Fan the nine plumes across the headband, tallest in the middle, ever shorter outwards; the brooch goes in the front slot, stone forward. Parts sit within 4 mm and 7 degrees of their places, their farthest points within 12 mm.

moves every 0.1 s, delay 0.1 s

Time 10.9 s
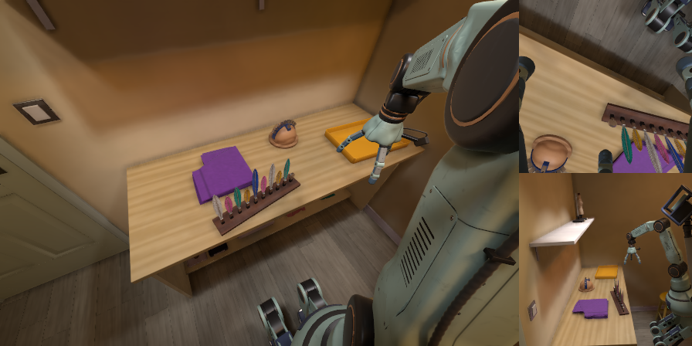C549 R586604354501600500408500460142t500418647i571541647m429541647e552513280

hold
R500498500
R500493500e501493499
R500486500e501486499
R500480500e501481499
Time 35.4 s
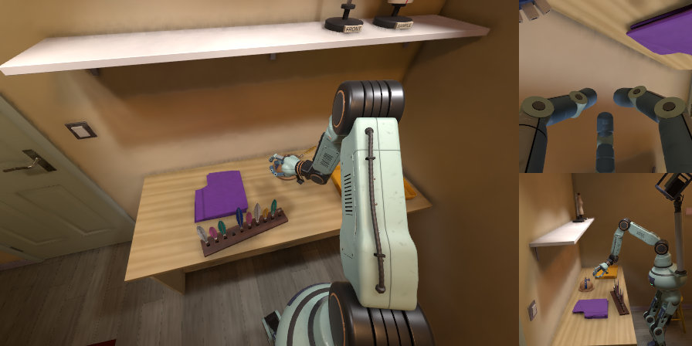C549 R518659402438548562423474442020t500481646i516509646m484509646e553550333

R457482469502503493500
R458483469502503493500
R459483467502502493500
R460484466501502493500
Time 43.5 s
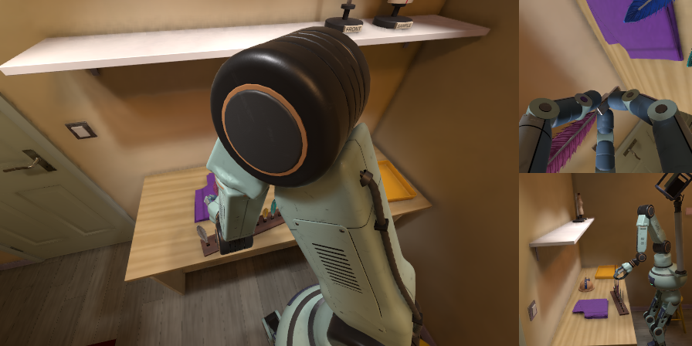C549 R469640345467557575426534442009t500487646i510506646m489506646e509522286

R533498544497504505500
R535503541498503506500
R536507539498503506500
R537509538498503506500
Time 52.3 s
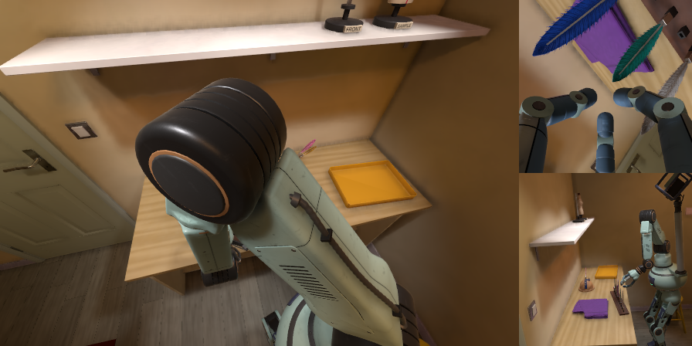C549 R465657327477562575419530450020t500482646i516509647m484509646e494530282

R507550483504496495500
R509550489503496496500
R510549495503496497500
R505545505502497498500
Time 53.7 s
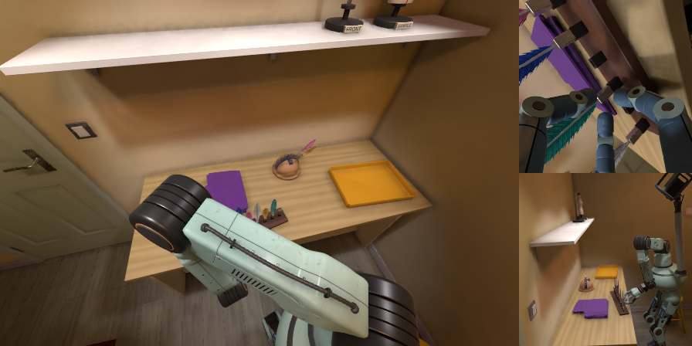C549 R468694327476558578426541447020t500482646i516509647m484509646e467573290

R496506510500500501500
R496506511
R496505509
R497504506
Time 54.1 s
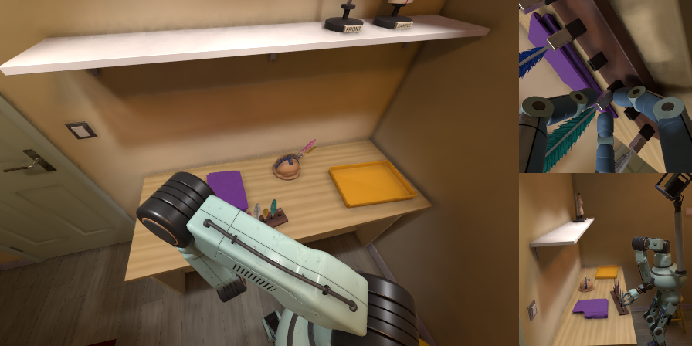C549 R466696330476558578425540447020t500482646i516509647m484509646e468575294

R498502504
hold
R500500500i501500500
Rt500505500i499500500m503498501
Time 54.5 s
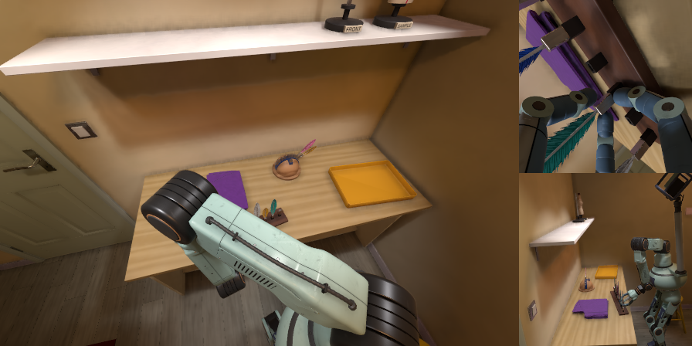C549 R465697332476558578425540447020t500482646i516509647m484509646e469575295

hold
Rt500505500m504498500
Rt500505500m505497500
Rt500502499i497498498m504498498
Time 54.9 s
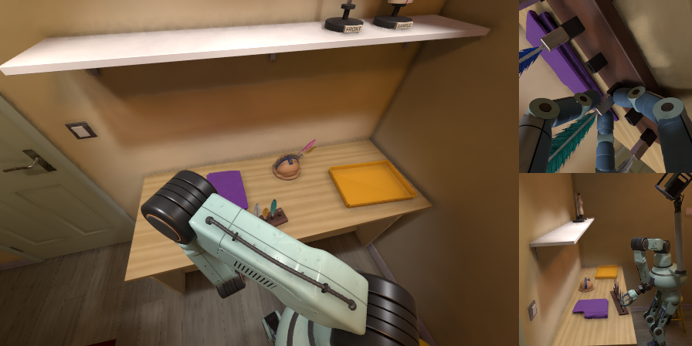C549 R465697332476558578425540447015t500486647i515509647m486508647e468576295

Rt500506497i492495496m509495495
Rt500510494i487492493m513492491
Rm513491492
Rt500510495i492496496
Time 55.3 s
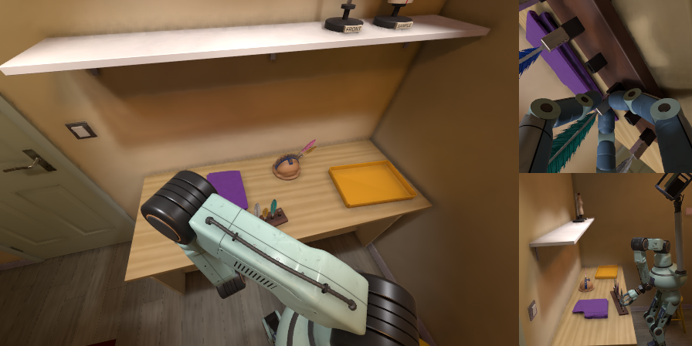C549 R465697332476558578425540447009t500487646i511506644m489508646e468575295

Rt500508495i494497497m509492494
Rt500507497i496498499m506493496
Rm506492496
Ri497499499
Rt500508496
hold
Rm506491495
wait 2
R500499500499499499500t500509495i496498498m507490494
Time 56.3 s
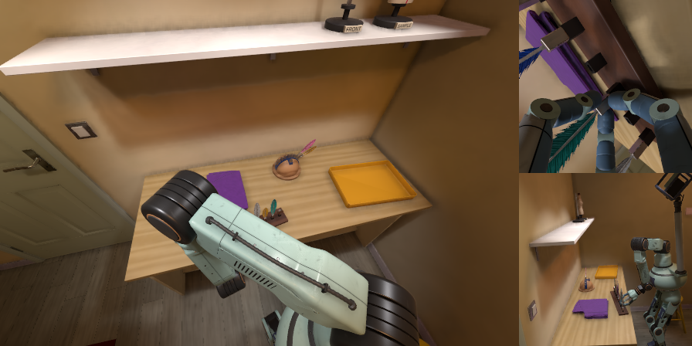C549 R465697332476558578425540447009t500487646i510506645m489507646e469575295

R500498500497497499500m507489494
R501496500496496499500
R502495499497496499500t500510495i496498498m508489494
R502494498502496501500m508489494
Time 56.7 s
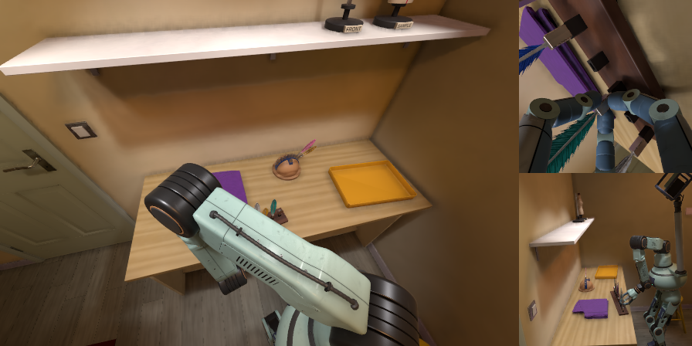C549 R465696332473562574428539442009t500487646i510506645m489507646e470573297

R501493497506496503500t500511494m509488493
R501493497507497503500
R502492496506498503500i496497498
R504487492504499502500
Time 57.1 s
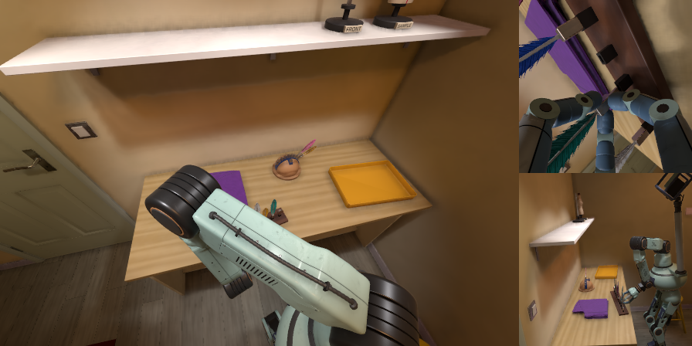C549 R466693331468555577430541441009t500487646i510506645m488507646e470574297

R506483488502499501500m509487493
R505484488
R504488490
R503494495
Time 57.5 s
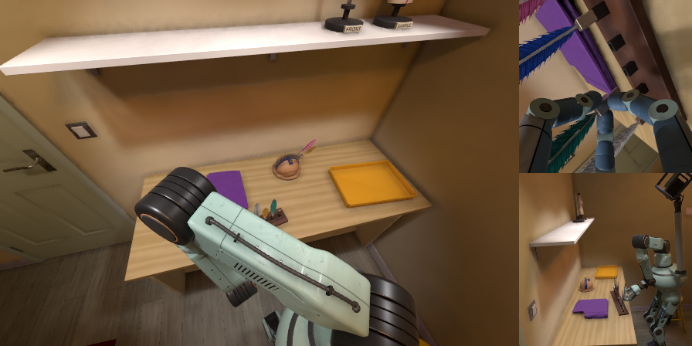C549 R468686326466553578430541442009t500487646i510506645m488506646e469571293

hold
R500500500
hold
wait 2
R498493502t499511494i498498498m510487492
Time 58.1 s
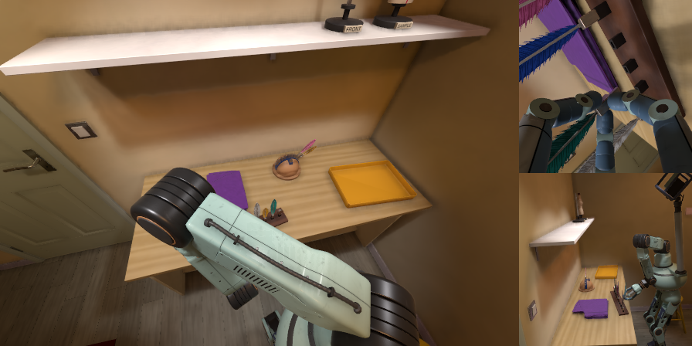C549 R468685325466553578430541442009t500487646i510506645m488506646e469570292

R496485505500501501500
R494472509499502502500
R492462513498503502500
R492454517497503503500
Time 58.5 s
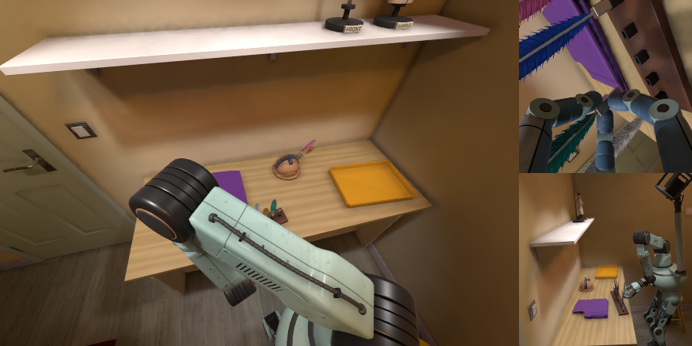C549 R467679327466553578429540442009t500487646i510506644m488506646e472562292

R494451519496503503500
R498451523495503504500
R503452528495503505500t499511494i498498499
R510458532495503505500
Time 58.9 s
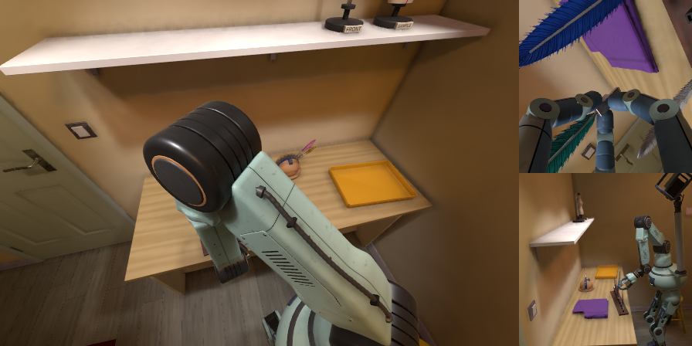C549 R464658336467555577424533444009t500487646i510506644m488506646e491537291

R516463536495502505500
R523471538495502505500
R530479540496502504500
R534489541497502504500
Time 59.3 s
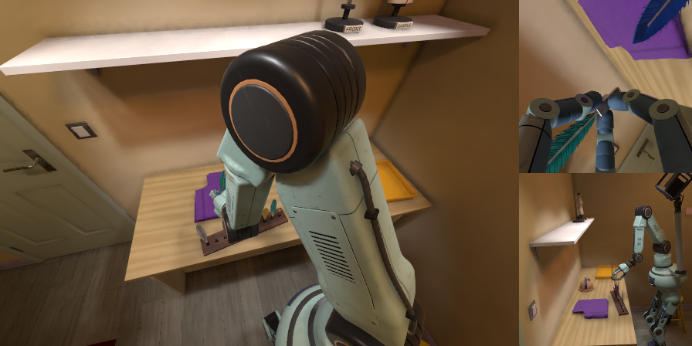C549 R471642351466559573421524444009t500487645i510506644m488506646e513522291

R536497539498502504500t499511495i499498500
R538503538498501503500
R538507537498501502500
R539511537499501503500
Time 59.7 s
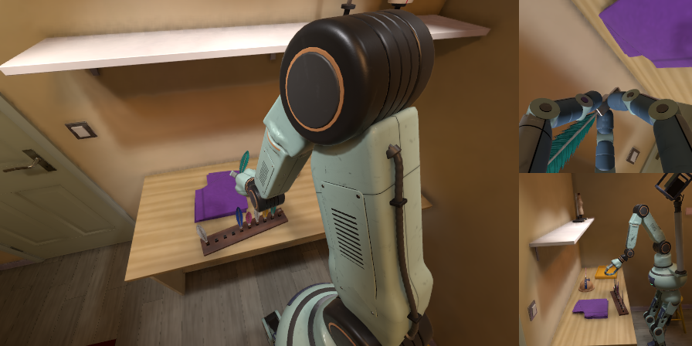C549 R487640368464560572418517445009t500487646i510506645m488506646e525521298

R538512536499501503500
R539514536499500503500
R539514535499500503500
R540515534499500503500
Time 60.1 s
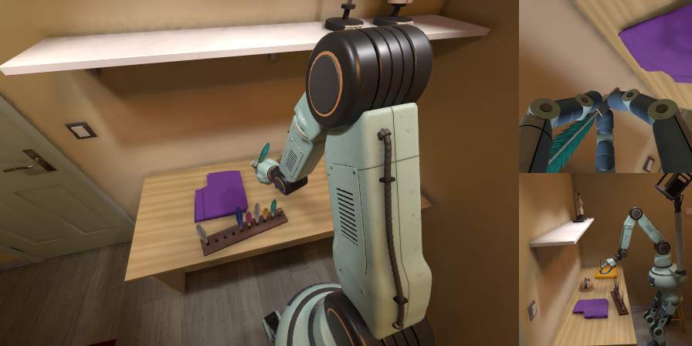C549 R504645384462560571417513445009t500487646i510505645m488506646e534526310

R540515534499500503500
R541515534499500503500
R540515532499500503500
R541516532499500503500
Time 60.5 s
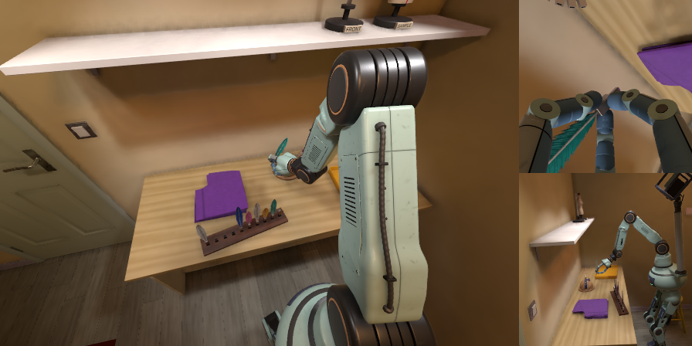C549 R522651398459559570417508445009t500487646i510505645m488506646e545535321

R541516532499500503500
R541516532499500503500
R542516532500500503500
R541516531500500503500
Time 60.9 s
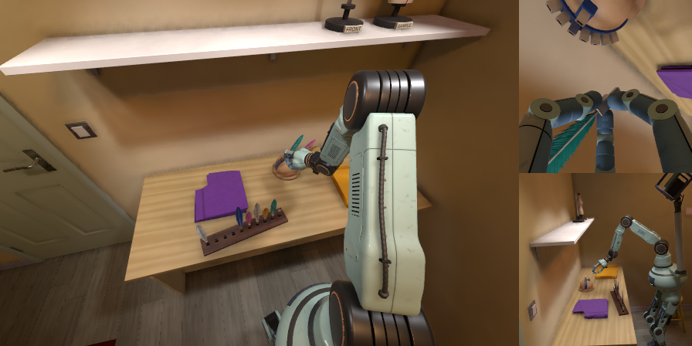C549 R540658413456558568417503444009t500487646i510505645m488506646e557545330

R541516531500500503500
R536515529499500503500
R529514529
R514513532500501501500
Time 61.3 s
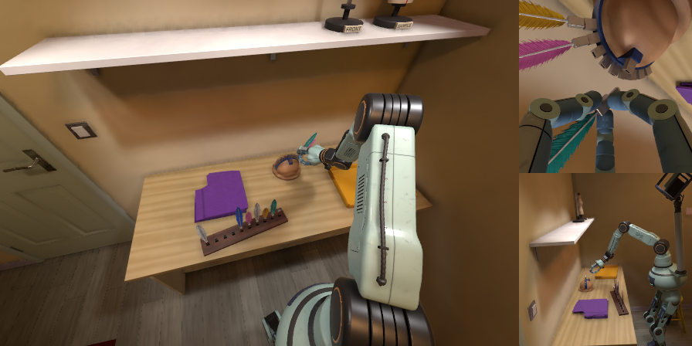C549 R557665426453557568417499444009t500487646i510505645m488506646e569559336

R499513532t499511494i500498499
R491512524
R491511513
R494506505
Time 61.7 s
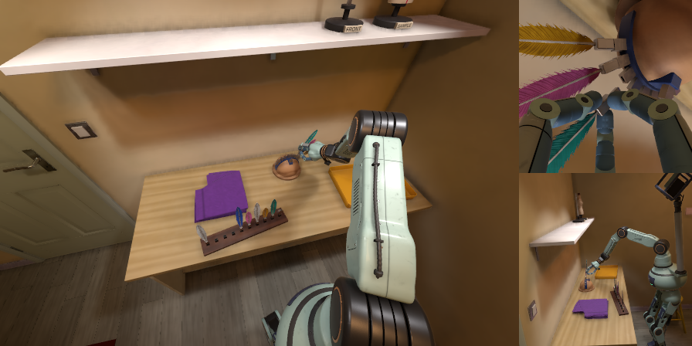C549 R560671438453557568417498444009t500487646i510505645m488506646e570571341

hold
hold
Rt499511495i499500500
Rt499511495
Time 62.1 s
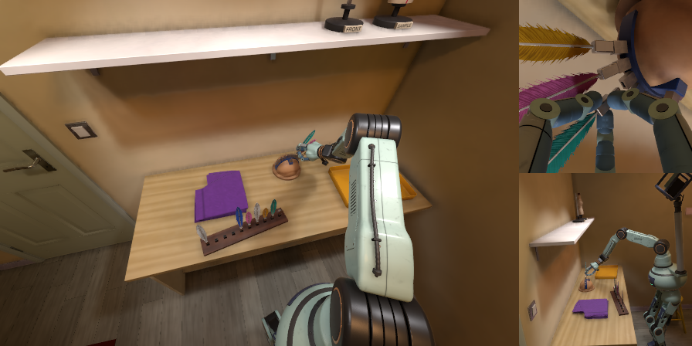C549 R558672440453557568417498445009t500488646i511505645m488506646e569573342

R499502500500499500500t499511495
R498503500501498500500t499511494
R498504500
R498503500500499500500
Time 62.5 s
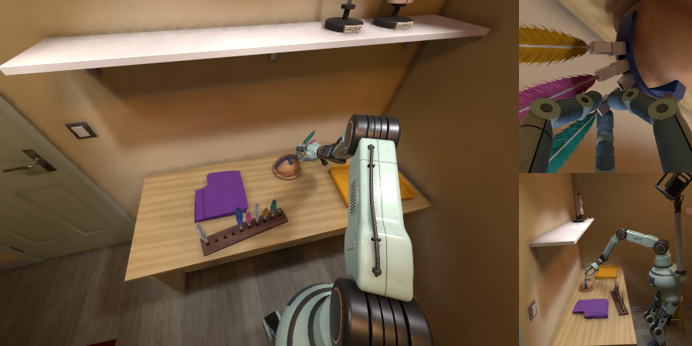C549 R558673440452556568418499443009t500488646i510505645m488506646e570574342

R498502500499499500500
R499502500499499500500
R499503500499499499500
R499503500499498499500
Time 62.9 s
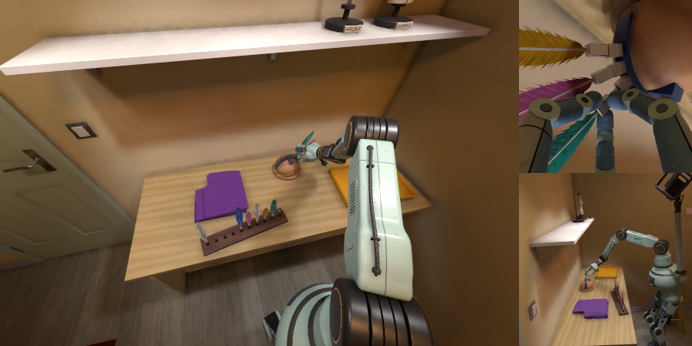C549 R557674440452557566418498442009t500488646i510505645m488506646e570575343

R498504500499498500500
R498504500499498500500
R497505500499498500500
R497505500499498500500
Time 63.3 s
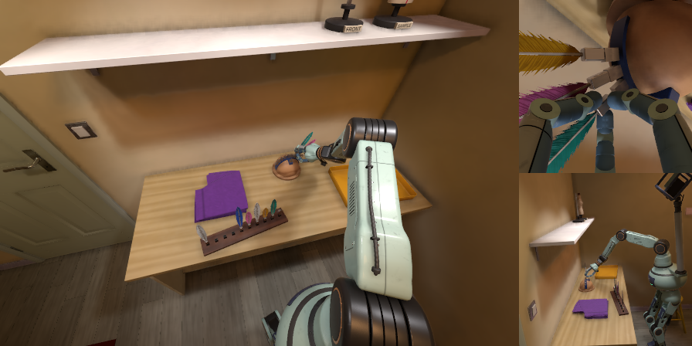C549 R556676440450558564420498440009t500488646i510505645m488506646e570576343

R497505499
R498504499
hold
R499502500
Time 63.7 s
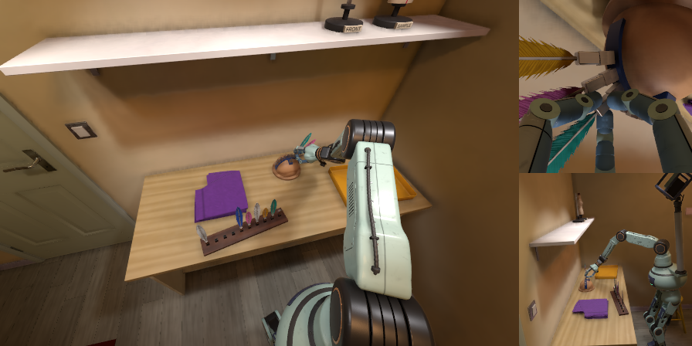C549 R556677440449558563421497439008t500487646i510505645m488506646e570578343

hold
hold
hold
R500500500t499505497m506493496
R501498499t500499500m501500500
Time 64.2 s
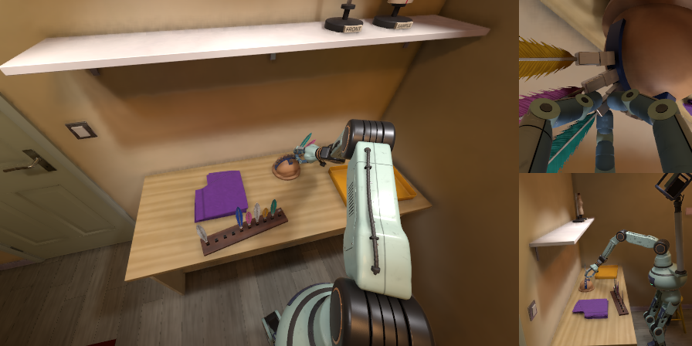C549 R556677440449558563421497439008t500488646i510505645m488506646e570578344

Rt500498500i501501500m499501500
Rt500499500
R501499500
hold
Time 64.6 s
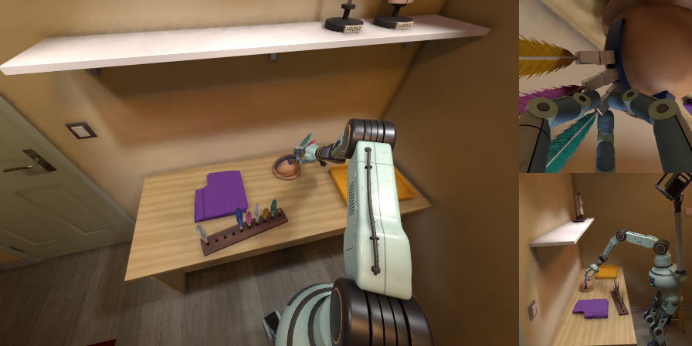C549 R556677439449559563421497439012t500485646i510506645m487508647e570577343

hold
R503498495t500501500m500499500
R506496489
R510491483m500498499
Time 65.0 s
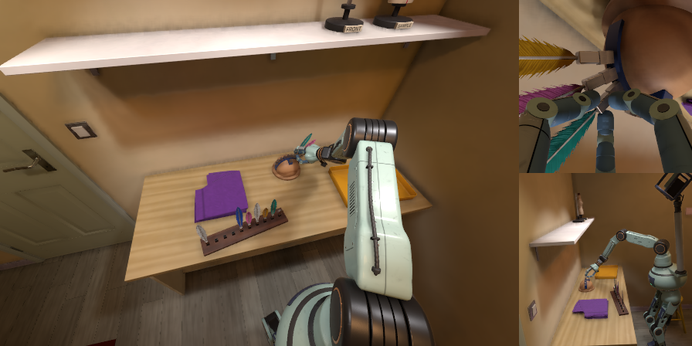C549 R557676438449559563421497439012t500485646i511506645m486508647e570576343

R511487478t500498499i503501500m498500499
R502485477500499499500t500497500i504502501m498502500
R490487478500500498500t500496501
R475486476500501498500i503502501
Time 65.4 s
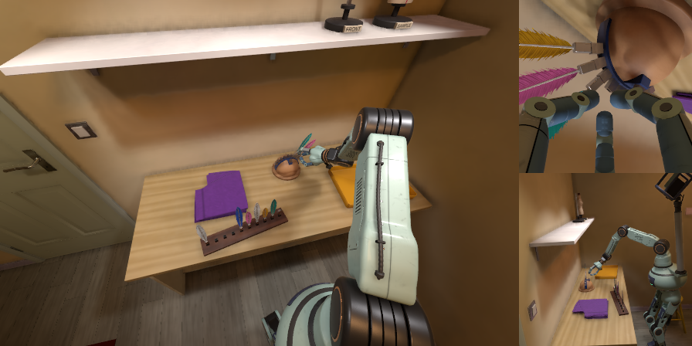C549 R559671429450559563421498439016t500484646i513507645m485508646e572568340

R465485472501501498500
R460484470501501497500
R458483467501502496500i501501501
R457482466501503496500
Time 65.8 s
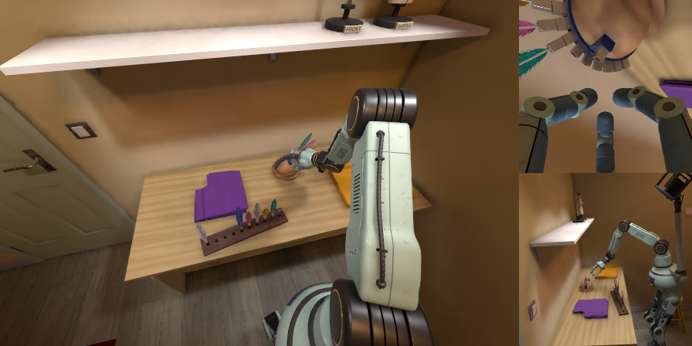C549 R544665416454560565420502441019t500482647i515509646m485509646e563554335

R458482467501503496500
R459482468501502496500
R459482467501502496500
R459482467501502496500
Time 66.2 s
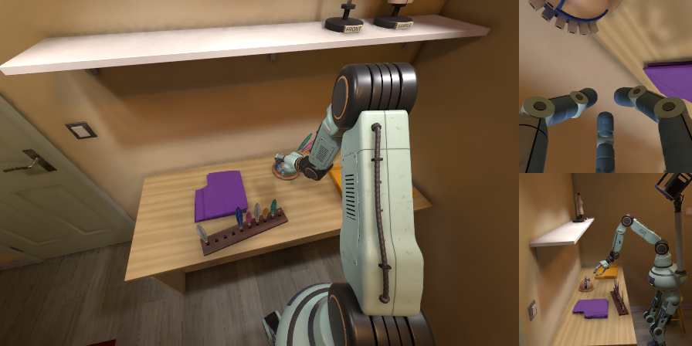C549 R526657402460561568417508444020t500482647i516509647m485509646e549540327

R459482466501502496500
R459482465501502496500
R460483465502502496500
R461484464502502497500
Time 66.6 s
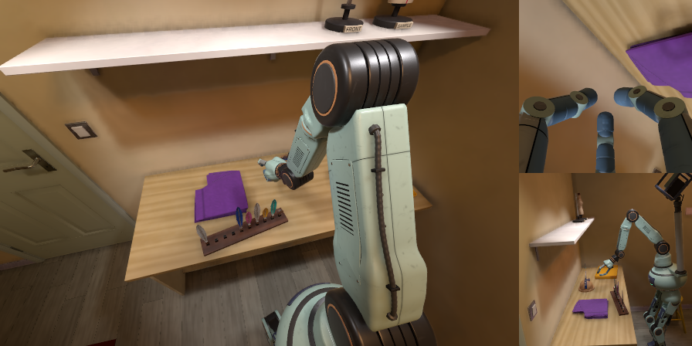C549 R508649387466562571416514447020t500482647i516509647m485509646e536530315

R462484464501501497500
R463485463501501497500
R463487461502501496500
R463490460502501496500
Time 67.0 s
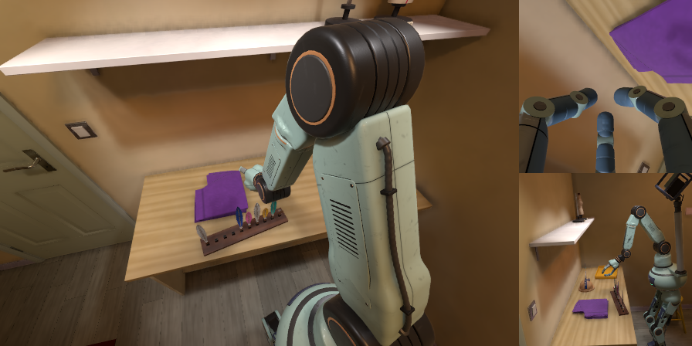C549 R491642371470562573416519449020t500482647i516509647m485509646e526523302

R465493460502501496500
R467498458501501496500
R468504456502500496500
R473513454502499495500
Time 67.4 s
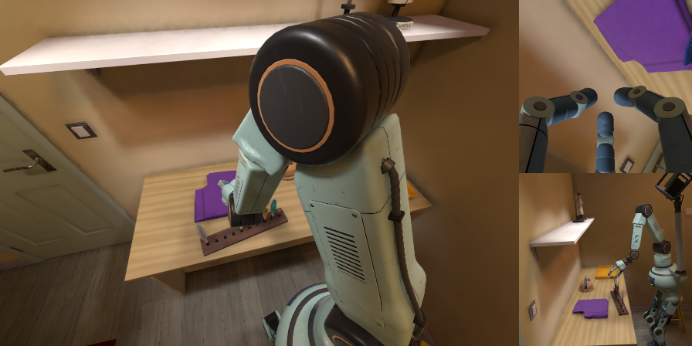C549 R476640353475562575417526451020t500482647i516509647m485509646e517520290

R478521454502498495500
R483527456502498496500
R487532458502497496500
R488537462502495496500
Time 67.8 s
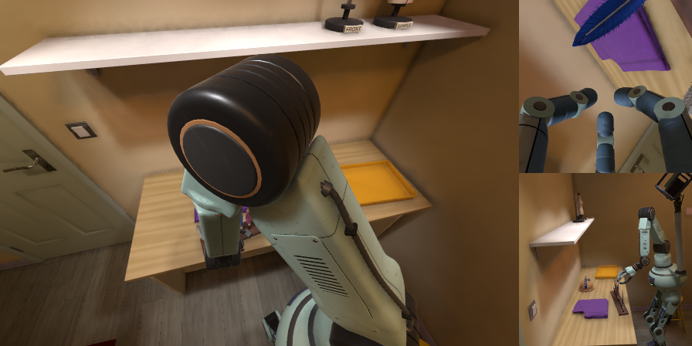C549 R467650333477561576420533450020t500482647i516509647m485509646e501526284

R488541466501494497500
R486544470501493498500
R485546474502492498500
R484547479502492499500
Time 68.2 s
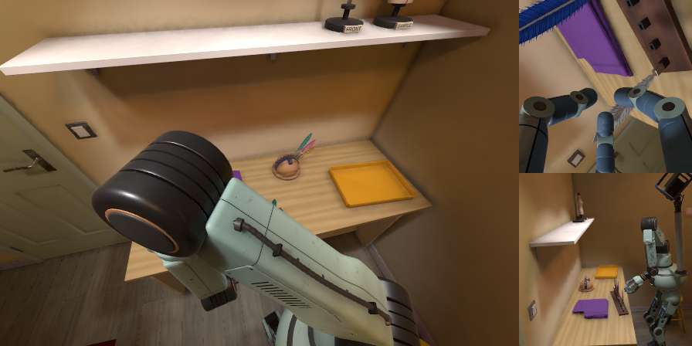C549 R461668319473560576427538444020t500482647i516509647m485509646e480542279

R483548484501492500500
R483544496500494500500
R485536508500497500500
R489527513
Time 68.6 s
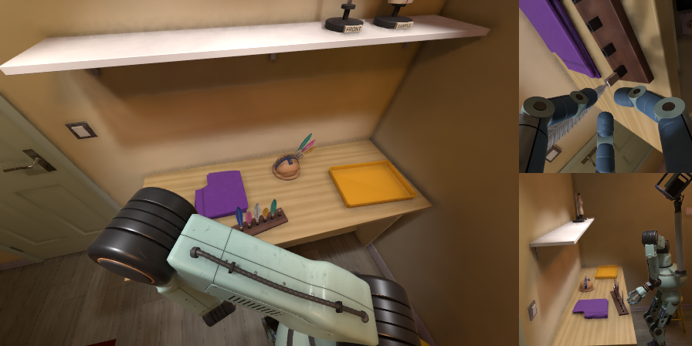C549 R454688315467558574432540438020t500482647i516509647m485509646e466563277

R493516512
R496507507
hold
hold
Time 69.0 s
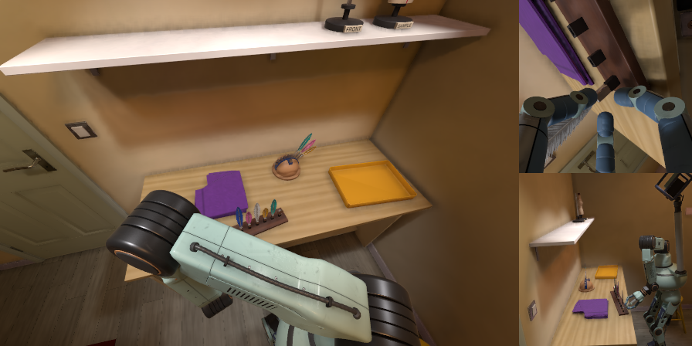C549 R451694319466558574433540438020t500482647i516509647m485509646e464571281

hold
hold
R498502503
R497504507501500500500
R495505510
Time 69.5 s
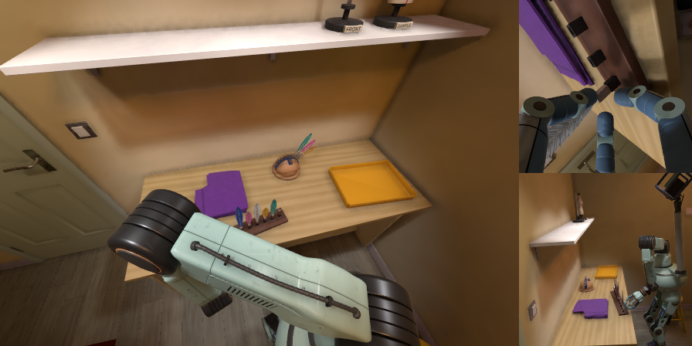C549 R450694320466558574433540438020t500482647i516509647m485509646e464572282

R494505511501501501500
R495505509
R497504507
R498502504
